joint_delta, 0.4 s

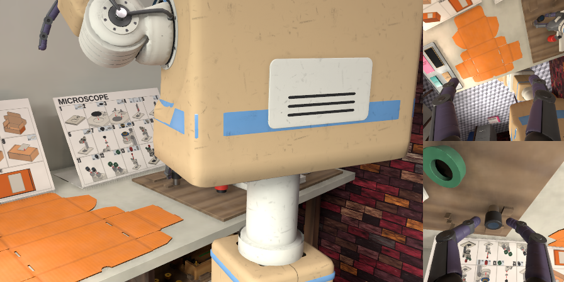R joints 83 -10 -120 49 -42 -4 38, 537 0 49, 39 21 -90, -46 89 0, 47, tips 0 -32 146, 0 31 147. L joints 159 24 -135 97 -79 57 -127, 351 292 437, 0 0 -100, 0 -100 0, 126, tips 0 75 146, 0 -74 147. Torso joints 530. Base. Camera -620 418 452, 88 -41 -24, -42 -91 1

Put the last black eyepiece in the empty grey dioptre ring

R501502501504501497501489t500505500i500495500 B500500500
